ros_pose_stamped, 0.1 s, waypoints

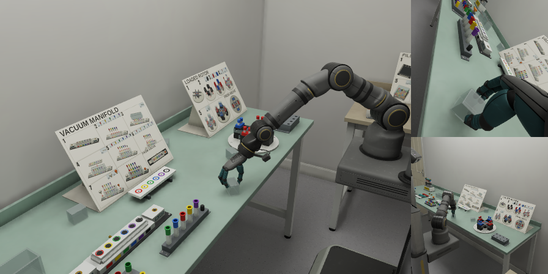R 483 407 835, 0 0 -100, 68 73 0, 31, tips 12 17 105, 20 60 105, 6 61 105. Base. Camera 2 1340 1523, 48 -76 -43, -85 -53 -1
pose: {position: {x: 0.4830, y: 0.4067, z: 0.8352}, orientation: {x: 0.367, y: 0.930, z: 0.002, w: 0.001}}
gripper: {position: 0.0311}
thumb: {thumb_x: 0.0124, thumb_y: 0.0168, thumb_z: 0.1047}
index: {index_x: 0.0203, index_y: 0.0601, index_z: 0.1054}
middle: {middle_x: 0.0056, middle_y: 0.0608, middle_z: 0.1050}
base: {forward: 0.0000, left: 0.0000, turn_left: 0.000}

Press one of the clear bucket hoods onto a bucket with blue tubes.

pose: {position: {x: 0.4798, y: 0.3929, z: 0.8752}, orientation: {x: 0.370, y: 0.929, z: -0.003, w: 0.004}}
gripper: {position: 0.0151}
thumb: {thumb_x: 0.0134, thumb_y: 0.0268, thumb_z: 0.1027}
index: {index_x: 0.0199, index_y: 0.0548, index_z: 0.1044}
middle: {middle_x: 0.0056, middle_y: 0.0568, middle_z: 0.1040}
base: {forward: 0.0000, left: -0.0002, turn_left: 0.000}
